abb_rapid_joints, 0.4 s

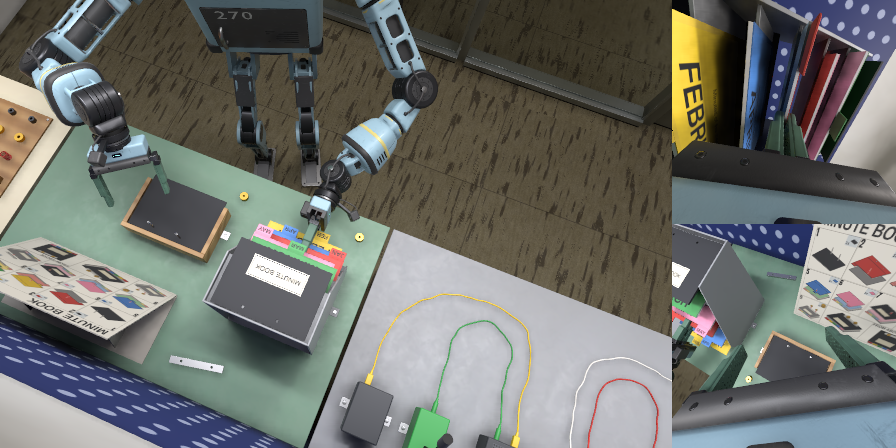R joints 88 41 -51 102 -120 89 33, 594 -223 318, 57 15 -81, 26 -96 0, 110. L joints 61 34 -69 85 -53 -27 20, 662 132 137, 93 -38 -1, 1 -1 100, 4. Torso joints 483. Base. Camera 996 189 1324, -32 2 -95, 0 100 2
T_ROB_R: MoveAbsJ [87.8,41.4,-50.7,101.8,-120.3,89.1,32.7], vmax, fine, tool0;
T_ROB_R: g_MoveTo 110.0;
T_ROB_L: MoveAbsJ [61.2,33.9,-69.4,85.0,-53.1,-26.6,19.9], vmax, fine, tool0;
T_ROB_L: g_MoveTo 3.9;
Set_torso [482.9];
Set_base [0.0,0.0,0.0];

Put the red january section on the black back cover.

T_ROB_L: MoveAbsJ [58.5,40.5,-69.8,95.6,-49.8,-30.4,16.4], vmax, fine, tool0;
T_ROB_L: g_MoveTo 0.3;
Set_base [0.1,0.1,0.0];
